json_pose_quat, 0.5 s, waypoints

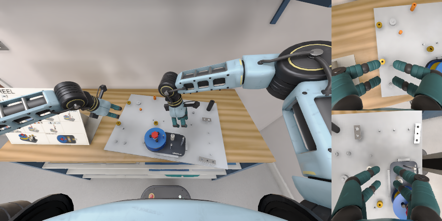R 419 -77 131, -5 -30 -95, -98 19 0, 27, tips 19 -22 131, 19 22 131, -19 22 131, -19 -22 131. L 463 266 145, 42 -11 -90, -25 -97 0, 21, tips 19 18 109, 19 -18 109, -19 -19 109, -19 19 109. Base. Head 0 52. Camera 127 2 582, 62 0 -78, 0 -100 0
{"right": {"position": [0.419, -0.077, 0.131], "rotation": [0.118, 0.630, -0.761, 0.099], "gripper": 0.027, "thumb": [0.019, -0.022, 0.131], "index": [0.019, 0.022, 0.131], "middle": [-0.019, 0.022, 0.131], "ring": [-0.019, -0.022, 0.131]}, "left": {"position": [0.463, 0.266, 0.145], "rotation": [0.029, 0.967, -0.125, 0.218], "gripper": 0.021, "thumb": [0.019, 0.018, 0.109], "index": [0.019, -0.018, 0.109], "middle": [-0.019, -0.019, 0.109], "ring": [-0.019, 0.019, 0.109]}, "base": [0.000, 0.000, 0.000], "head": [0.001, 0.899]}

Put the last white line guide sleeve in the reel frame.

{"right": {"position": [0.478, -0.116, 0.084], "rotation": [0.109, 0.667, -0.730, 0.099], "thumb": [0.019, -0.021, 0.131], "middle": [-0.019, 0.022, 0.132]}, "left": {"position": [0.464, 0.265, 0.145], "rotation": [0.028, 0.968, -0.125, 0.218], "index": [0.019, -0.019, 0.109], "ring": [-0.019, 0.018, 0.109]}}
